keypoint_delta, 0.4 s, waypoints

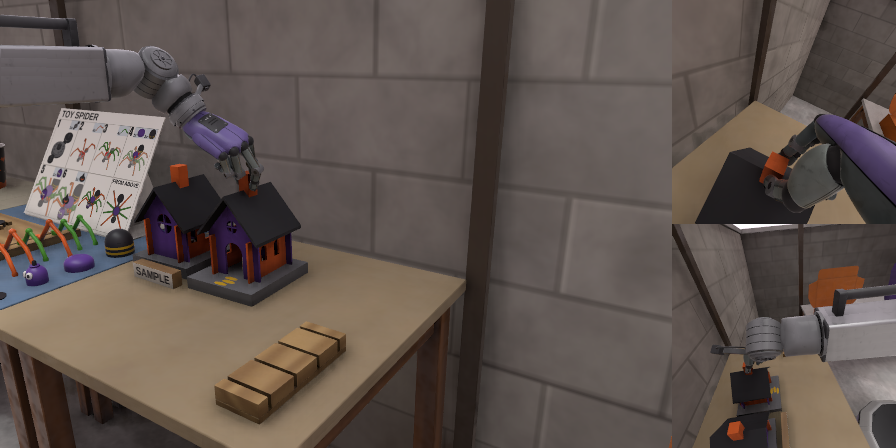R -165 218 928, 17 94 30, 87 0 -50, 22, tips 21 32 123, 22 65 123, 6 72 123, -8 31 78, -18 32 71. Base. Camera 1192, 0 31 95, 100 1 0

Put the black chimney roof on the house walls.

R499507499513500494489500508t501508497i500494499m500500500r500500500l500500501 B500500500
